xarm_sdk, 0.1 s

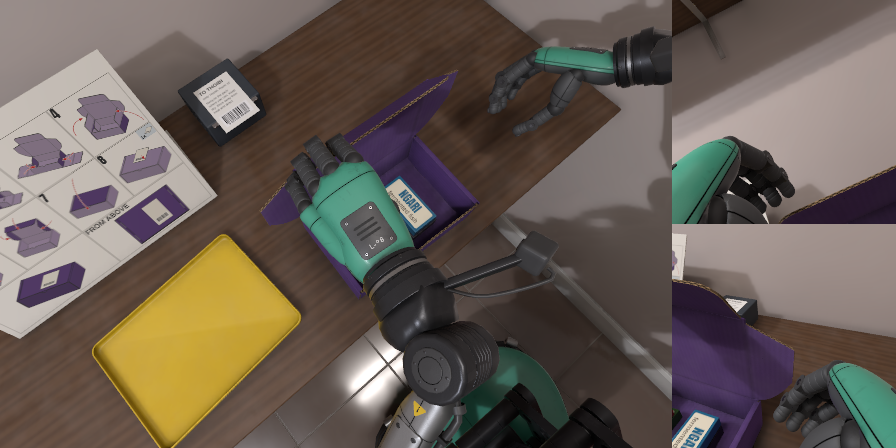R 571 -245 947, 0 57 -82, 100 3 2, 32, tips 15 23 124, 21 70 125, 4 70 125, -12 71 122, -28 73 109. L 604 37 1066, 64 -21 -74, -76 -6 -65, 33, tips 15 -23 124, 21 -71 125, 4 -71 125, -12 -71 122, -27 -73 109. Base. Camera 454 143 1449, 26 -16 -95, -60 -80 -3
right.set_servo_cartesian([571.0, -245.1, 947.2, 178.6, -34.9, 92.5])
right.set_gripper_position(285)
right.move_thumb(15.2, 23.1, 124.3)
right.move_index(20.6, 70.3, 125.1)
right.move_middle(4.3, 70.2, 125.1)
right.move_ring(-12.1, 71.2, 121.8)
right.move_little(-27.8, 73.1, 108.8)
left.set_servo_cartesian([604.0, 36.7, 1065.6, -138.6, -11.5, -95.4])
left.set_gripper_position(293)
left.move_thumb(14.7, -22.7, 124.2)
left.move_index(21.2, -70.7, 125.1)
left.move_middle(4.2, -71.0, 125.3)
left.move_ring(-12.5, -71.1, 121.8)
left.move_little(-27.4, -72.9, 109.5)
base.move(0.0, 0.0, 0.0)

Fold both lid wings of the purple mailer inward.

right.set_servo_cartesian([584.2, -259.9, 965.9, 178.1, -43.6, 87.6])
right.set_gripper_position(288)
right.move_thumb(15.3, 22.7, 124.4)
right.move_index(20.6, 70.1, 125.3)
right.move_middle(4.3, 69.9, 124.7)
right.move_ring(-12.1, 71.8, 121.8)
right.move_little(-27.7, 73.8, 108.8)
left.set_servo_cartesian([610.3, 80.6, 1052.1, -150.6, -20.8, -96.6])
left.set_gripper_position(288)
left.move_thumb(14.8, -22.9, 124.0)
left.move_ring(-12.5, -70.5, 121.7)
left.move_little(-28.0, -73.6, 109.5)
